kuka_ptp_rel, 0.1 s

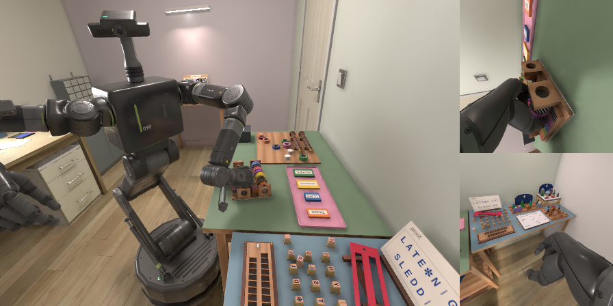R joints 56 112 -45 119 110 -46 35, 379 -414 284, 12 46 -88, 97 -26 0, 21, tips 15 21 125, 15 72 125, 6 43 75, -10 40 66, -21 39 60. L joints 95 -1 -128 80 87 -110 106, 409 139 37, -53 54 -66, -71 -70 0, 24, tips 14 -20 124, 14 -72 125, 6 -45 63, -10 -43 56, -22 -42 51. Torso joints 264. Base. Camera 847 -412 547, -59 66 -46, 76 64 -6

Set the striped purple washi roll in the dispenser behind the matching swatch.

R: GRIP(20.7)
L: GRIP(9.8)
L: SET_thumb({thumb_x -0.1, thumb_y 8.4, thumb_z 1.5})
L: SET_index({index_x -1.1, index_y -7.4, index_z 1.9})
